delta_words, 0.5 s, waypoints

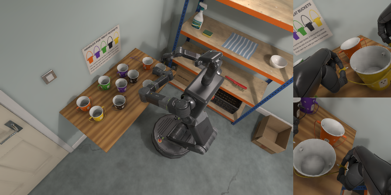R 267 1255 1184, -8 99 -11, -80 0 60, 0, tips 18 37 105, 19 55 108, 7 45 62, -10 43 56, -22 42 51. L 169 1253 1054, -17 90 39, 74 38 -55, 0, tips 18 -36 107, 19 -54 108, 7 -45 63, -10 -43 56, -22 -42 51. Base. Camera 2143, 6 85 52, 100 -7 0

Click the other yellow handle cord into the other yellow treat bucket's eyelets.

R down 14 tipaway 0 open 1t502512493i503488492m500500500r500500500l500500500 L down 15 tipaway 0 open 1t502487493i503515489m500500501r500500500l501501501 B500500500
